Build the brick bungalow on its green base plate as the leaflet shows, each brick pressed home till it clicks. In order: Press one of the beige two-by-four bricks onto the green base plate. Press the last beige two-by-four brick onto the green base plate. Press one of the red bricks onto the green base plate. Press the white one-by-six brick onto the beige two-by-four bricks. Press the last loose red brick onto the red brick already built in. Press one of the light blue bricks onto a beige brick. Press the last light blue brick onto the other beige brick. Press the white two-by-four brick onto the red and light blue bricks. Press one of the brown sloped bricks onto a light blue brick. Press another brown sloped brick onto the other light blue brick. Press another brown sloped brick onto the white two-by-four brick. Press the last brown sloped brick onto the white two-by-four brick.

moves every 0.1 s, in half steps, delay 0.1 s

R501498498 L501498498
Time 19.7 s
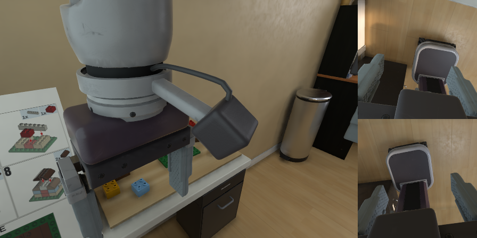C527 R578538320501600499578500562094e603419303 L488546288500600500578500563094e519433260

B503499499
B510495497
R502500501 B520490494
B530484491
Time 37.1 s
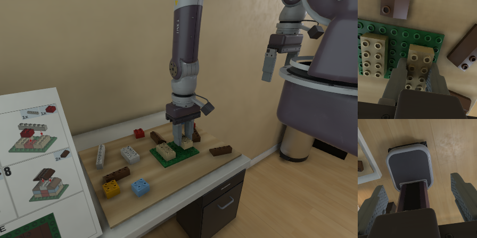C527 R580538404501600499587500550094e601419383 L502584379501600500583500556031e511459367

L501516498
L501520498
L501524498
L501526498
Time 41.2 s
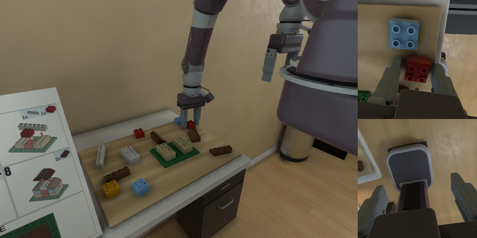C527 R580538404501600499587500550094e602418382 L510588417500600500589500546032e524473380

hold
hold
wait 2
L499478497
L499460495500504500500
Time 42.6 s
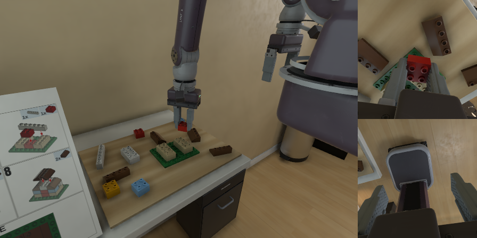C527 R580538404501600499587500550094e601419383 L501576385501600501587500450031e513453366

L480504418499578502500
L485506437497560501500
L490512463498534499500
L497516482500512500500
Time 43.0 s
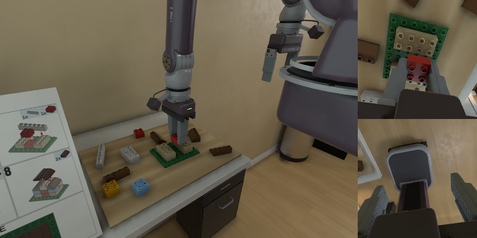C527 R580538404501600499587500550094e601419383 L498578372500600500557500418031e507453361

L500510496
L501504498
hold
hold
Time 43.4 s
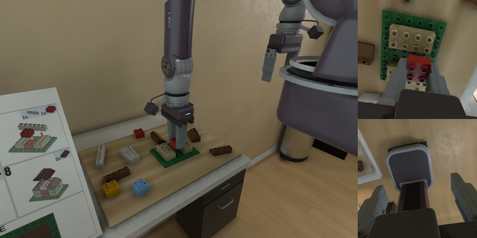C527 R580538404501600499587500550094e601419383 L497580372500600500557500418031e506454361

L502504497
L502510497500502500500
L502516497
L501516498
L501510498
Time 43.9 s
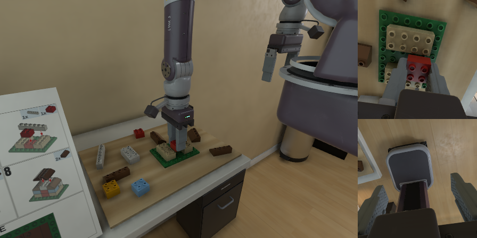C527 R580538404501600499587500550094e601419383 L498582371500600500556500417031e506457362

L501504498
hold
hold
L501506498
L501516498
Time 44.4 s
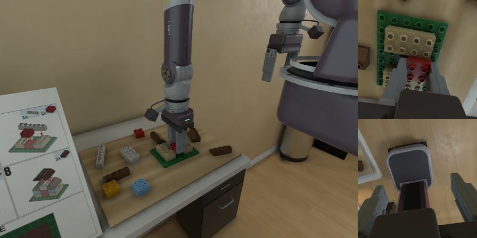C527 R580538404501600499587500550094e601419383 L497584371500600500556500417031e505458362

L501522498
L503522499
L503520499
L500518500
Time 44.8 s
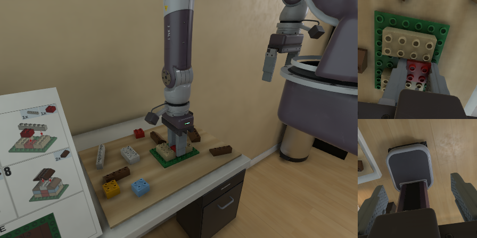C527 R580538403500600499587500550094e601419383 L498587371500600501556501417031e505461363

hold
hold
L500506500
L500502500500500500514
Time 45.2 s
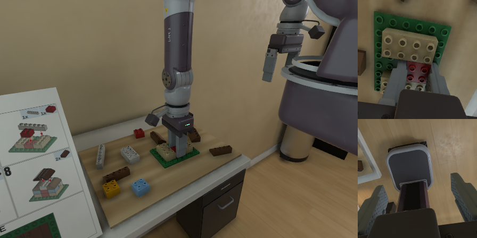C527 R580538403500600499587500550094e601419383 L498587371500600500556500417031e505461363

L500500500500500500506
hold
hold
hold
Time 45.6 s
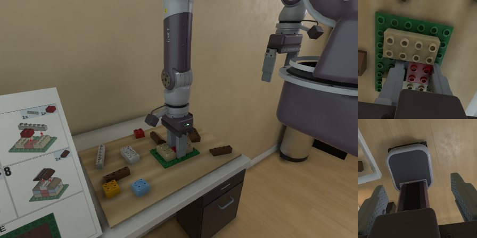C527 R580539404501600499587500550094e601419382 L497587371500600500556500417037e505461363

hold
hold
L501474498
L497452498500496500500
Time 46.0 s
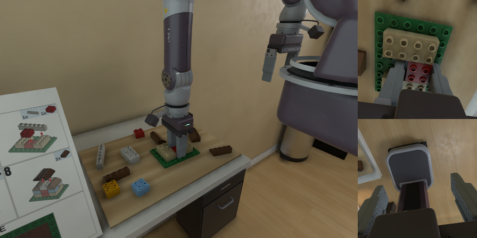C527 R580538404501600499587500550094e601419383 L497587371500600500556500417037e505460363

L479446496500484500500
L455456494498468499493
L424466491498448499500
L401476489500436500500
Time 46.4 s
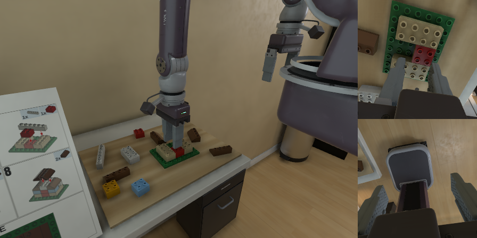C527 R580538404500600499587500550094e601419383 L491577370500600500569500427030e502452357

L392484488499430502500
L393492487499428502500
L393498487499428502500
L392502488499428502500
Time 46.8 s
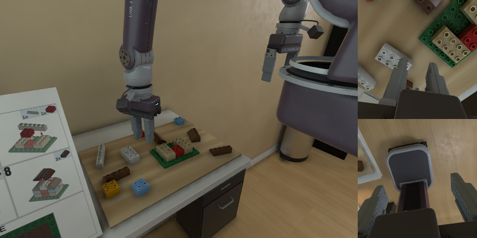C527 R580538404501600499587500550094e602419383 L468574368500600500596500470030e491455349

L394508489499428502500
L401512489499432502500
L422516490499444502500
L441516492501456503500
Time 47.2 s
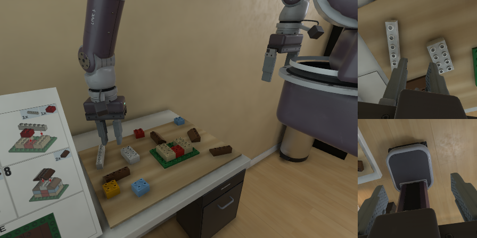C527 R580538404501600499587500550094e602419382 L447576366501600500598499520030e483465345

L467518496501474503500
L488518500
hold
L503502499
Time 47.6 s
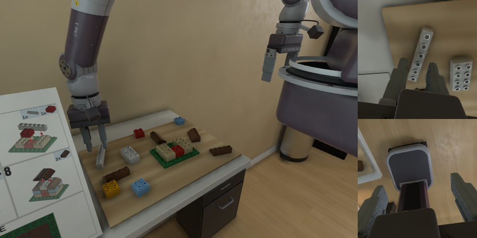C527 R580538404501600499587500550094e602419382 L440580365501600500594499535030e480470344

hold
hold
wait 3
L504498500
hold
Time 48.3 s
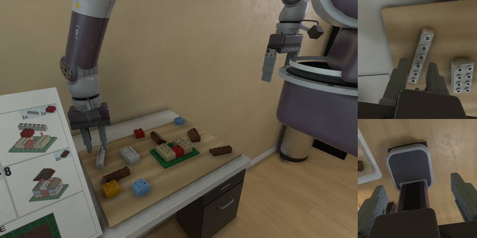C527 R580538404501600499587500550094e601419382 L440580365500600500594500535030e480470344

hold
hold
L505514499500510500500
L508530498500518500500
L505536499
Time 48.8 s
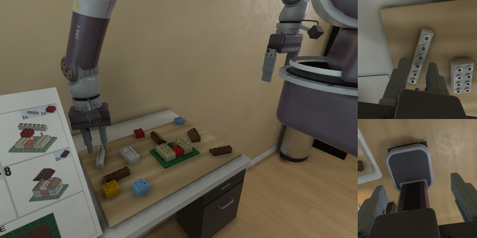C527 R580538404501600499587500550094e602419382 L441583365501600500595500530030e480473345

L503530499
L503516499
L503504499
hold
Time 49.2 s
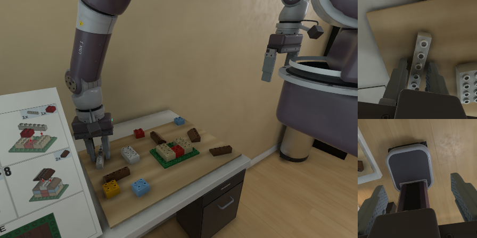C527 R580538404501600499587500550094e602419382 L441588365500600500596500527030e480476345

L503498499499502502470
hold
hold
hold
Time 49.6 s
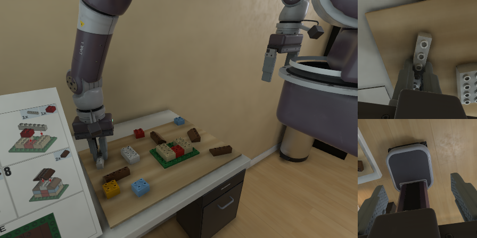C527 R580538404501600499587500550094e601419382 L441588365500600499596500526015e480476345

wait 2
L503478499
L507458500500502500500
L529448506501518498500
L557452514501538498500
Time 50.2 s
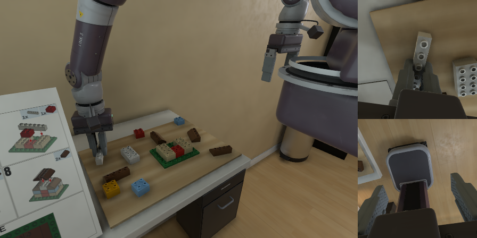C527 R580538404501600499587500550094e601419382 L443582365500600500598500521015e481470345

L589462524500560500500
L611472530500574500500
L621482532499582497500
L621488532499582497500
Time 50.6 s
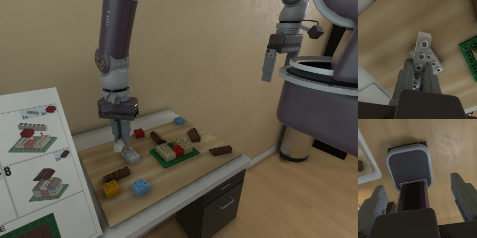C527 R580538404501600499587500550094e601419383 L464576371499600500596501472015e492458352

L619494531499584497500
L612500528501580498500
L594504522501568498500
L570506517501550498500
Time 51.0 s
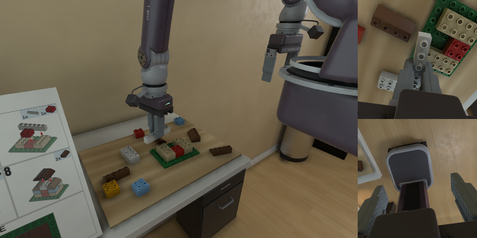C527 R580538404501600499587500550094e601419383 L486576378499600500567501425015e504453359

L541512509499530497500
L518516504
L506512501
hold
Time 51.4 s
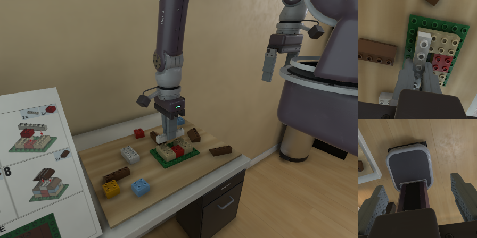C527 R580538404501600499587500550094e601419383 L492579379500600500556499417015e506455362

hold
hold
L499502497
L498508496
L499510497
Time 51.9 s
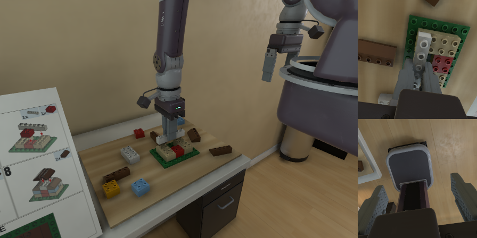C527 R580538404501600499587500550094e601419382 L492579379500600500556499417015e505456362

L501512498
L503516499502500501500
L504518498
L504516498
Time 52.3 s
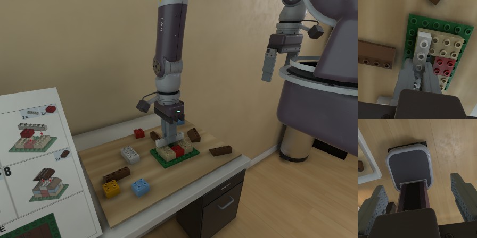C527 R580538404501600499587500550094e601418383 L491582379500600500556500417015e505458363

hold
hold
L502508497
L502502497498500499514
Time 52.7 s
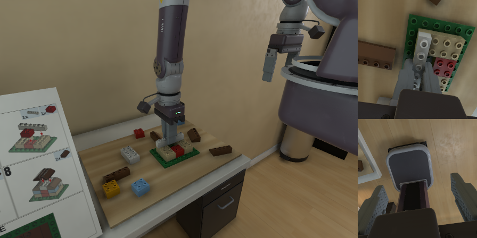C527 R580539404500600499587500550094e601419383 L491582379499600500556501417015e505458363

L502500497498500499506
hold
L503498499
hold
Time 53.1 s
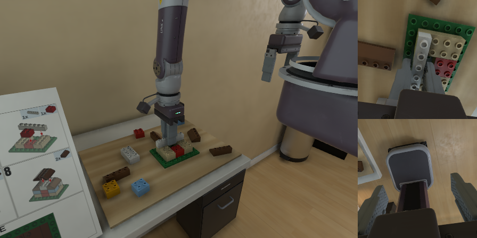C527 R580539404501600499587500550094e602419382 L491582379500600500556500417021e505459363

hold
L501498498
hold
hold
hold
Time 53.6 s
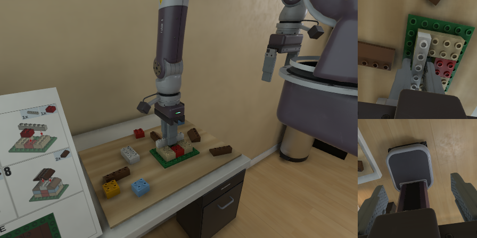C527 R580538404501600499587500550094e601419382 L491582379500600500556500417021e505459363

hold
L501474498
L499448502
L483442513500502500500
L462450528500506500525
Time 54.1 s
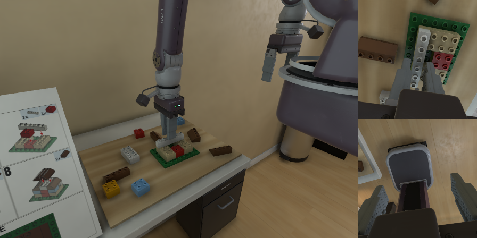C527 R580538404501600499587500550094e601419383 L490574380500600500556500417021e506452361

L434468547500508500500
L414488560500510500500
L412508564500512500500
L420524559500512500500
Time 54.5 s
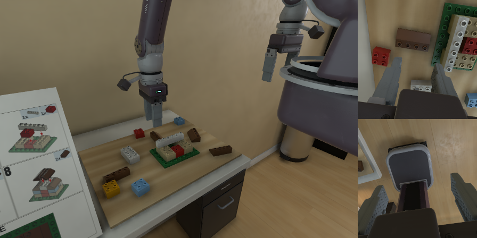C527 R580538404501600499587500550094e601419383 L474571391501600500550499413046e501457362

L438534544502510501500
L458536531502508504500
L476532516
L491524506
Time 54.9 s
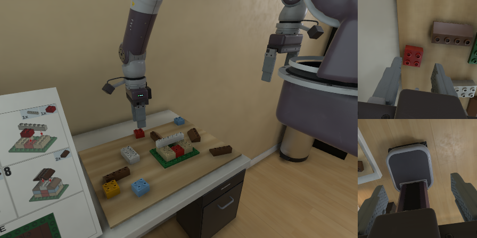C527 R580538404501600499587500550094e602418382 L463578399500600500544500410046e496470365

L499512502502500501500
hold
hold
hold
L501516498
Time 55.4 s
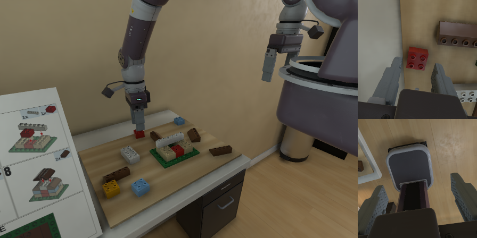C527 R580538404501600499587500550094e602418382 L463580399500600500544500410046e496472365

L501534498500498500500
L501538498
L503532499
L503516499
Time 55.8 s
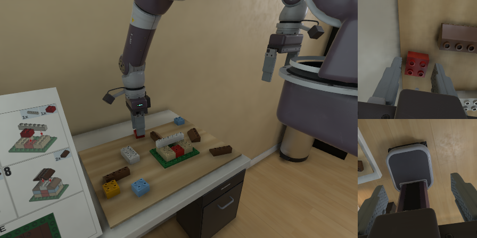C527 R580538404501600499587500550094e602418382 L463587399500600500545500411046e495478365

hold
L501498498
L501498498500500500467
hold
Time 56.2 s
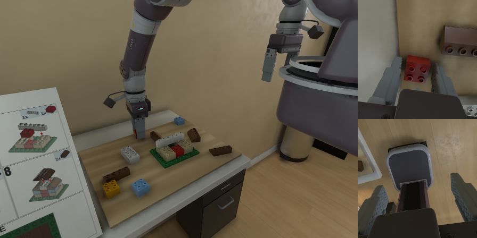C527 R580538404501600499587500550094e602418382 L463588399500600500545500411044e495479365

hold
L503498499
hold
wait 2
L501478498
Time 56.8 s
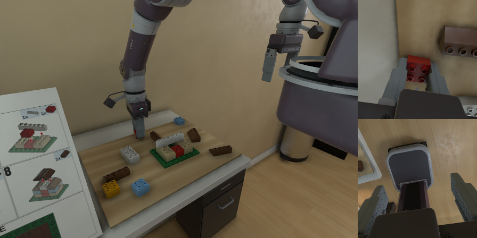C527 R580538404501600499587500550094e602418382 L463588399500600500545500411031e495479365

L504458498
L514444488500498500500
L532442475498496499500
L555448456498494499500
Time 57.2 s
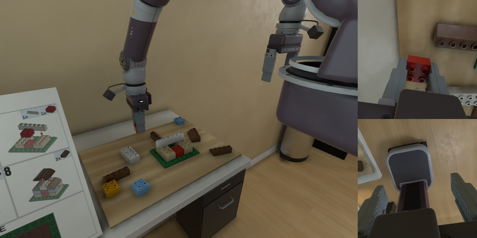C527 R580538404501600499587500550094e601418382 L466578397500600501547501411031e497467364

L574458440498492499500
L587468431498492499500
L588480429498492499500
L584492432498492499500
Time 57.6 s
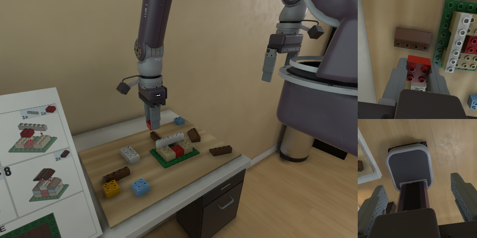C527 R580538404501600499587500550094e601419383 L482572384499600500552501414031e504453360

L580498434499492497500
L568502446499494497500
L551504459498494499500
L532512475
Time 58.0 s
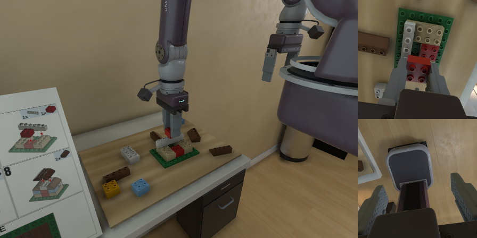C527 R580538404501600499587500550094e601419383 L496572372500600500556500417031e509448358

L514516488
L505512496
hold
hold
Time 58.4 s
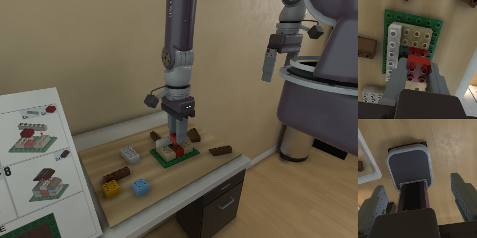C527 R580539404501600499587500550094e601419383 L498575371500600500556500417031e509450359

hold
L501506498
L501514498
L501522498
L501524498
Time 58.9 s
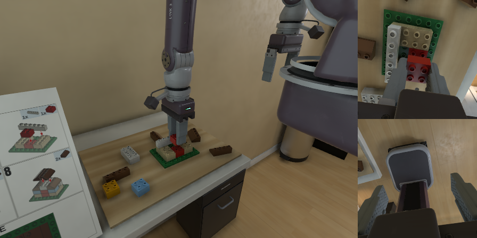C527 R580538404501600499587500550094e601419383 L498577371500600500556500417031e508453360

L501520498
L503514499
L503516499
L501518498
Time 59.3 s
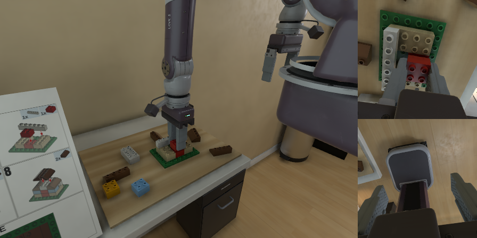C527 R580538404501600499587500550094e601419383 L498581371500600500556500417031e507456361

L502514497
hold
hold
L501506498
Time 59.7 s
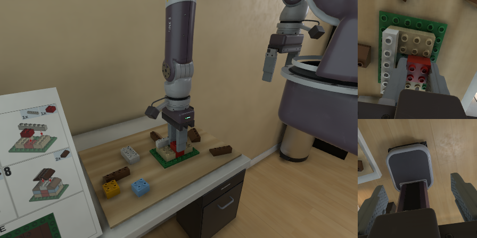C527 R580538404500600499587500550094e601419383 L498582371500600500556500417031e507457361

L501502498500500500514
L501502498500500500506
hold
hold
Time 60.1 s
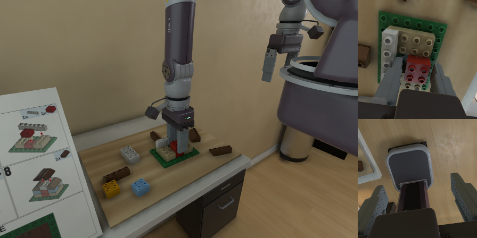C527 R580539404501600499587500550094e601419383 L498583371500600500556500417037e507457361

hold
hold
hold
hold
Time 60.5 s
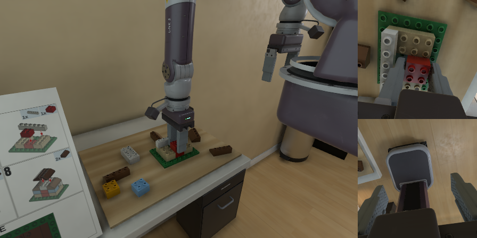C527 R580538404501600499587500550094e601419382 L498583371500600500556500417037e507457361

hold
hold
L501498498
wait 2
L501472498
L501446503
L502440527500504500500
L505448557500512500509
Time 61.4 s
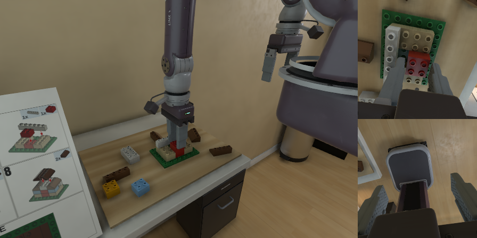C527 R580538404501600499587500550094e601419383 L498576372500600500556500417037e509450359

L505462592500518500500
L505478618500520500500
L506494628500522500500
L508506629501522498500
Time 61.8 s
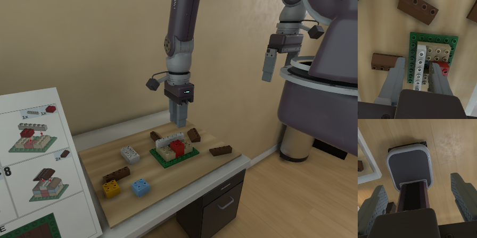C527 R580538404501600499587500550094e601419383 L498569393499600500545500411046e516451367

L508520622501522498500
L506530614503522499500
L504536589502520501500
L505538561502514501500
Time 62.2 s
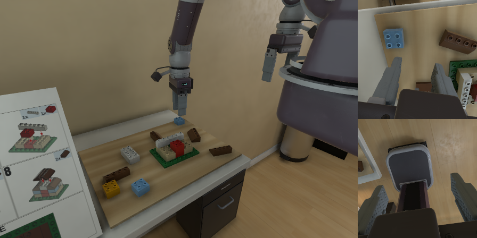C527 R580538404501600499587500550094e602418382 L499574418500600499530499405046e519466377

L502532534504508500500
L501524514
hold
L501504498
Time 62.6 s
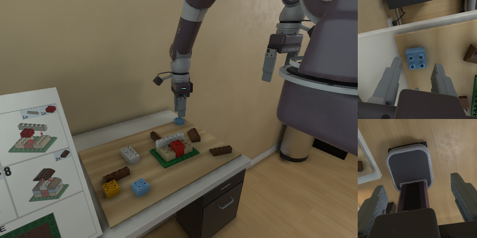C527 R580538404501600499587500550094e602418382 L500580425500600500525500403046e519473379

L501500498500500500500
hold
hold
L499494497500482500500
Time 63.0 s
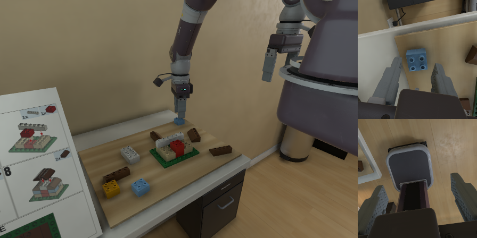C527 R580538404501600499587500550094e602418382 L500580425500600500525500403046e519474380

L499490497500464500500
L501488498500458500500
L501490498500460500500
L503500499502474501500
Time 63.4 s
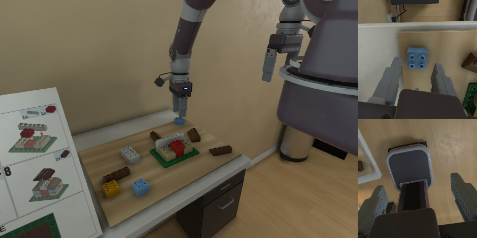C527 R580538404501600499587500550094e602418382 L500579425500600500547500412046e519472379

L503510499
L503510499
hold
hold
